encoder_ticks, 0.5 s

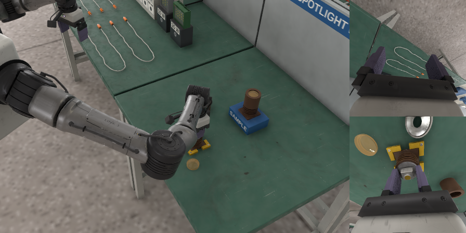R joints 38 72 -54 97 74 -78 47, 445 -498 71, 0 0 -100, 43 90 0, 36. L joints 70 25 -61 115 81 -115 83, 442 78 272, 0 0 -100, 0 100 0, 94. Torso joints 380. Base. Camera -301 -933 1062, 56 40 -73, 58 -81 0
2484,2872,1433,3148,2892,1162,2579,36,2844,2333,1352,3353,2966,737,2991,94,380,0,0,2048

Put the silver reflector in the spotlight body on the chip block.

2506,2900,1454,3196,2917,1118,2597,61,2844,2333,1352,3353,2966,737,2991,94,380,0,0,2048
